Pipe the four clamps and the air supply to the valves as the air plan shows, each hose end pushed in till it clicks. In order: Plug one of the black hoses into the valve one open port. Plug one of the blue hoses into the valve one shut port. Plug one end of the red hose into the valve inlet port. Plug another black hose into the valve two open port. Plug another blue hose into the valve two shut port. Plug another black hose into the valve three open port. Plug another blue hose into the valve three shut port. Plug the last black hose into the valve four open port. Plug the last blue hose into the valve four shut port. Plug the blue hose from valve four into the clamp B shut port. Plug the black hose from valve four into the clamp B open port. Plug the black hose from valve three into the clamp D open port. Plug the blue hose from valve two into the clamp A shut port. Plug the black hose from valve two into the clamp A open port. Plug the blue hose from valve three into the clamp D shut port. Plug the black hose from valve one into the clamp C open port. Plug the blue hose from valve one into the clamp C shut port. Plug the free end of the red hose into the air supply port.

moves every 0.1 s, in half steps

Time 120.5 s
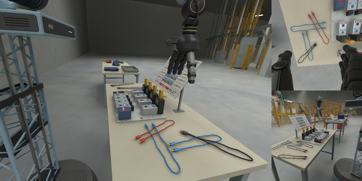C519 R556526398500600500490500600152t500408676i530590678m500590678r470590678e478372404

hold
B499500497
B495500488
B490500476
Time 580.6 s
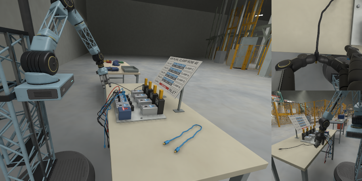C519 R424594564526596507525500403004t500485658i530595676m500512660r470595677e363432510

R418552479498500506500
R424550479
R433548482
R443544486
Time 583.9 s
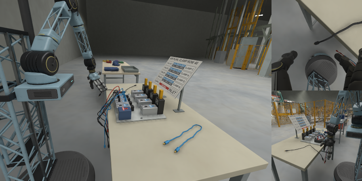C519 R401605559514598513583495445117t500426676i530624657m500567678r470625657e372430508

R500462498498422498500t500507500m500489500
R502462498500424496500t500508500m500489500
R500464498500428494500t500508500m500489500
R500466500500430494500t500509500m500489500
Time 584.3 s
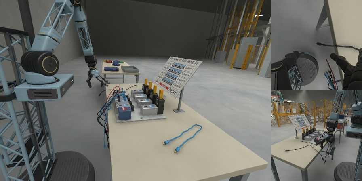C519 R401596558510598518600490500095t500435676i530624657m500553678r470625657e383424497

R502474500500430494500t500509500m500489500
R504484500498430494500t500509500m500488500
R504496502496432496500t500509500m500488500e579508475
R506508504496436498500t500509500m500488500
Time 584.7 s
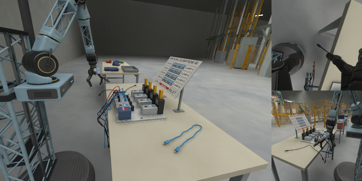C519 R401592559505598520585486550072t500444677i530624657m500539678r470625657e395423490

R508518505494440498500t500509500m500488500
R506524506494440500500t500510499m500489499e596540496
R506530506494438502500t500511500m500494500
R510532505496436506500t500512500m500495500
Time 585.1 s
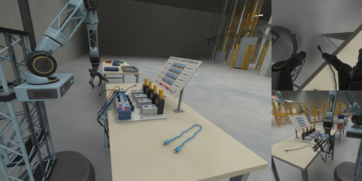C519 R402596560498599516558488580050t500454676i530624657m500527678r470625657e414431489

R508532507499434508500t500512500
R508532507501432508500t500512500
R508534505505432510500t500512500
R508534505507432512500t500508498i500498502m500488496r500498502
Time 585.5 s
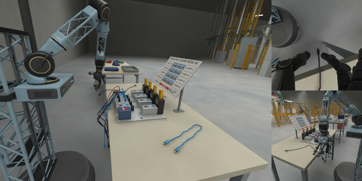C519 R404603561487598511512490599033t500467676i530624657m500524678r470625657e439446486

R510532505509438513500t500502500i500501500m500499500r500500501
R508526505511446513500t500502500m500502501e600596462
R506520504513460511500m500506502
R504512500512476507500t500502500r500501499
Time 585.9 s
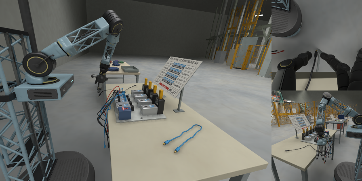C519 R406610562473596509469483594026t500473676i530625657m500522678r470624658e459465479

R500506500508490503500
R498502500502498502500
hold
hold
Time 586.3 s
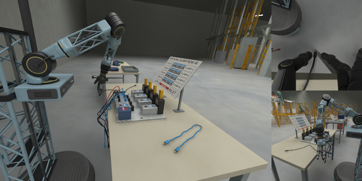C519 R406611562470595511463478590026t500474676i530624658m500523678r470623658e462467477

R500506496506500500500
R497514492512502501500
R499524488520504501500
R499528488524504500500
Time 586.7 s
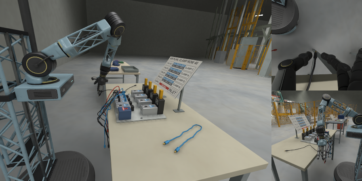C519 R406614561470593519464470588026t500474676i530624658m500523678r470623658e462466475

R504530494520502503500
R510530503514500501500
R517528509508500499500
R515522515
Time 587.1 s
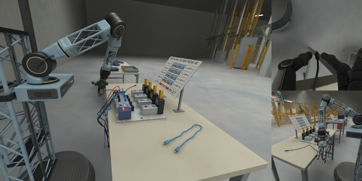C519 R407620562469591529465461585026t500474676i530624658m500523678r470623658e462468477

R513516511
R510510507
R504506504
hold
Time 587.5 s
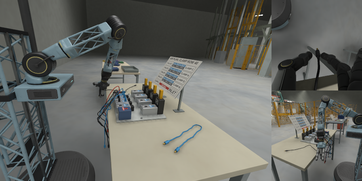C519 R410623564470590530465460585026t500474676i530624658m500523678r470623658e464471477

hold
hold
R498496496501502492500e460458531
R496490494505504488500
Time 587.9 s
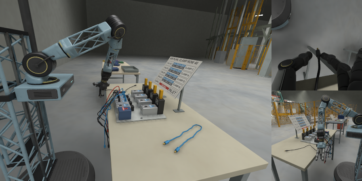C519 R410623563472591530465461585026t500474676i530624658m500523678r470623658e461468480

R494488498
hold
hold
R500498500
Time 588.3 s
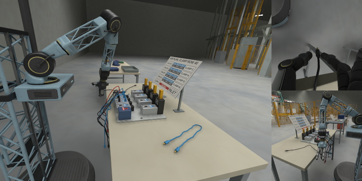C519 R410622563475591533464460584026t500474676i530624658m500523678r470623658e453461485

R496498500500500498500
R498500504
R495500508
hold
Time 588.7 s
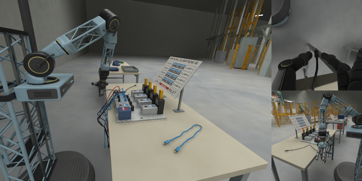C519 R409621564476591533464460584026t500474676i530624658m500523678r470623658e451460487

hold
R500500500
hold
Rt500502500m500498500
Rt500505500m500495500
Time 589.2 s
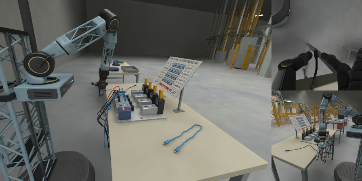C519 R409622564476591533464460584026t500474676i530624658m500523678r470623658e451460487

Rt500505500m500495500
Rt500505500m500494500
Rt500505500m500494500
Rt500505500m500494500
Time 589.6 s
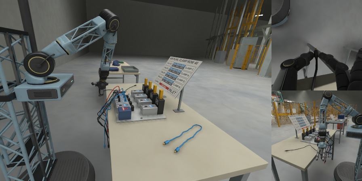C519 R409621564476591533464460584013t500480676i530624658m500516678r470623658e451460487

Rt500505500m500494500
Rt500505498i500500499m500491496r500501499
Rt500517492i500497502m500473486r500498502
Rt500528485i500494505m500458473r500494505
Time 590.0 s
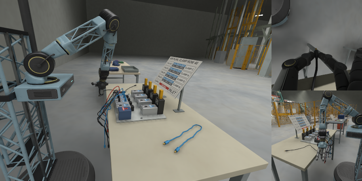C519 R409621564476591533464460584008t500482676i530622659m500514678r470623659e451460487

Rt500531482i500493505m500454469r500491507
Rt500531483i500494504m500454469r500491507
Ri500496503r500494504
Rr500498502
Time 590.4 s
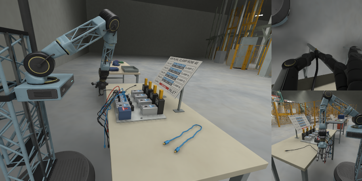C519 R409621564476591533464460584006t500484675i530607671m500513678r470609670e451460487

Ri500501499
hold
Rr500499501
Rr500496502
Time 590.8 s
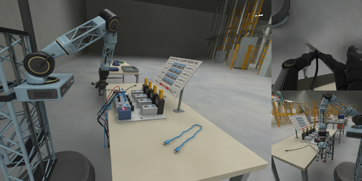C519 R409621564476591533464460584006t500484675i530604673m500513678r470609670e451460487

hold
hold
R498492498r500496502
R496484498r500495503
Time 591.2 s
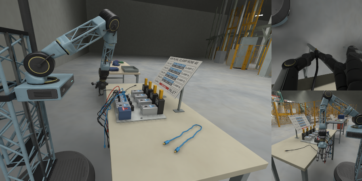C519 R409621564476591533464460584006t500484675i530603673m500513678r470604672e451459487

R496468498
R494454498498500498500e508482461
R496436498497502492500e478452469
R496426498497504486500e439422486
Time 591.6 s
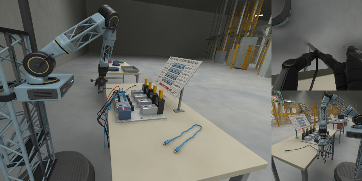C519 R408613564477592532464462585006t500484675i530603673m500513678r470600675e449453481

R498416500499506482500e417408487
R506410502499506478500e412410478
R514402503496506476500e416416465
R523390509494506472500
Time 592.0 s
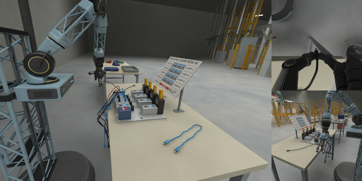C519 R409595564492594532462468587006t500484675i530603673m500513678r470599675e431434476

R533380512492506470500
R543376513488506469500
R551376515486504471500
R551376517482504473500
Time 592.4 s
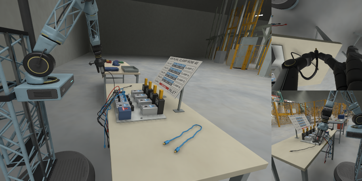C519 R417569566514596526461482590006t500484675i530603673m500513678r470599675e415420466

R553376519478504475500e467480484
R553378519475502480500e484492495
R555380516473504484500e490498505
R547382511475512490500e491500511
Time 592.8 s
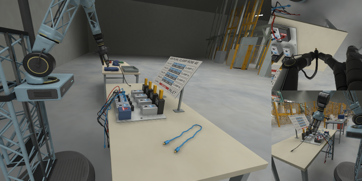C519 R430539570531595508462505592006t500484675i530603673m500513678r470599675e409417463

R534386504480522493500e489498513
R520394493486536495500e481494511
R507402482494550494500e472492508
R490410469500566494500e462486498
